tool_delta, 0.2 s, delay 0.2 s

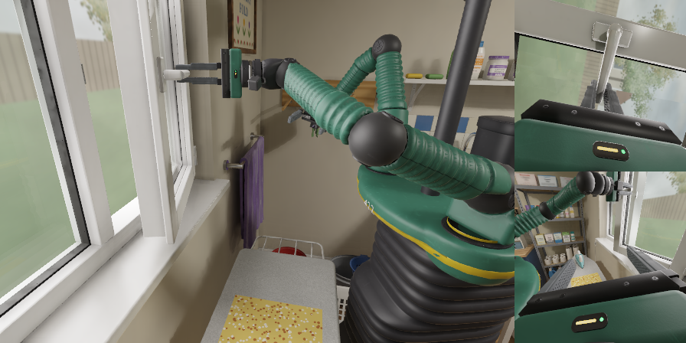R 176 217 1014, -52 9 -85, -85 -21 49, 110. L -182 35 728, -100 0 -8, 0 -100 2, 17. Camera 1602, 0 37 93, 100 -1 0

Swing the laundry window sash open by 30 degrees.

R501499499500500500500 L488503438500522501483
